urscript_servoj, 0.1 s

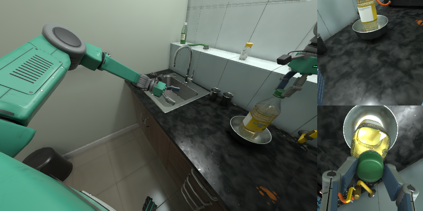R joints 130 8 19 57 -20 -76 96, 653 -270 310, 0 0 -100, 99 11 0, 36. L joints 110 31 33 82 43 -52 -129, 605 137 198, 10 -96 -26, -99 -11 1, 116. Torso joints 376. Base. Camera 125 35 538, 70 31 -65, 41 -91 0
servoj([2.2649, 0.1390, 0.3356, 1.0015, -0.3530, -1.3189, 1.6699]) # right
rq_move(176) # right
servoj([1.9199, 0.5355, 0.5809, 1.4265, 0.7536, -0.9088, -2.2527]) # left
rq_move(1) # left
set_torso([0.376])
set_base([0.000, 0.000, 0.0000])

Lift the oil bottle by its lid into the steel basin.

servoj([2.2545, 0.1426, 0.3257, 1.0406, -0.3541, -1.2680, 1.6743]) # right
rq_move(198) # right
servoj([1.9212, 0.5375, 0.5809, 1.4300, 0.7536, -0.9075, -2.2546]) # left
